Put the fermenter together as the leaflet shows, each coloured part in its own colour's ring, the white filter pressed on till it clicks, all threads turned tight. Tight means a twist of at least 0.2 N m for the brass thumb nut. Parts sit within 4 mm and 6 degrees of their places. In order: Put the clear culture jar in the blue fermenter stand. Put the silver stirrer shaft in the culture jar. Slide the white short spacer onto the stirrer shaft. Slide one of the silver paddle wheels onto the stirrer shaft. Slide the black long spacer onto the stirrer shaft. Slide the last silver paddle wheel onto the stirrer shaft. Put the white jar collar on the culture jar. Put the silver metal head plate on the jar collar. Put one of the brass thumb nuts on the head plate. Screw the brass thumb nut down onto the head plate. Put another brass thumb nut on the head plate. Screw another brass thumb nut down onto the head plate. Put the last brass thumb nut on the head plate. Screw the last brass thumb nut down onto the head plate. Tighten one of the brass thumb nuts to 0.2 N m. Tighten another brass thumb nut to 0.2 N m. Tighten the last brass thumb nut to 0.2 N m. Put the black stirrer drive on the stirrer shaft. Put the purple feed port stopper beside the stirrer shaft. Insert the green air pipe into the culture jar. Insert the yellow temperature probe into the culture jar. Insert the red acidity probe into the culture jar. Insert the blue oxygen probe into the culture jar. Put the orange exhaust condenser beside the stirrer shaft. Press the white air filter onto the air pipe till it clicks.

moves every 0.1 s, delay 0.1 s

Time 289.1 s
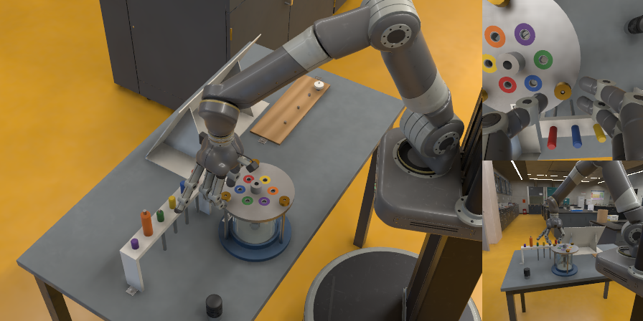C546 R486798518500600500436500423040t500467676i530531678m500531678r470623658e570676523

Rr500501499
hold
Rt500492504i500514504m500509503
Rt500472506i500543503m500528505
Rt500454504i500567494m500544503
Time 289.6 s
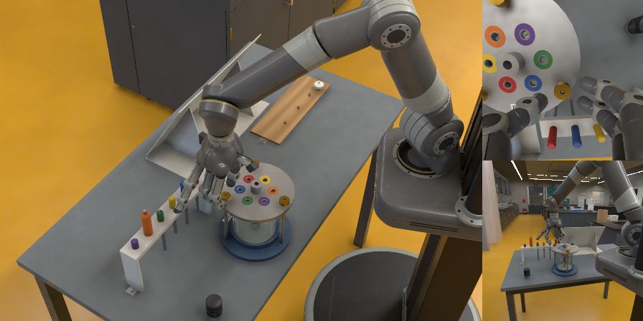C546 R486798518500600500436500423044t500465676i530534679m500533679r470625657e570676523

Rt500451497i500567482m500544498
Ri500550477m500533495
Rt500482495
Rt500490496i500514490
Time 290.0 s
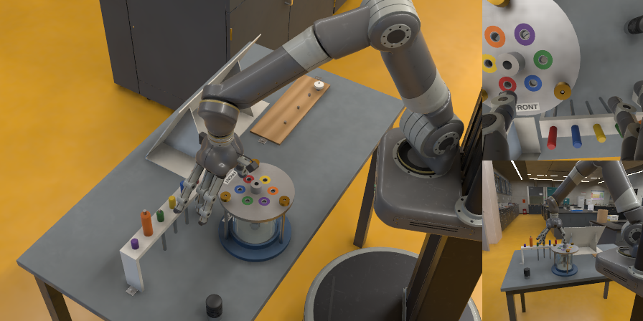C546 R486798518500600500436500423143t500416679i530611667m500583681r470625657e570676523

Rt500495498i500506495
R500498499t500502499m500497499
R499489493t500511500m500489500
R499480483499500500500t500511500
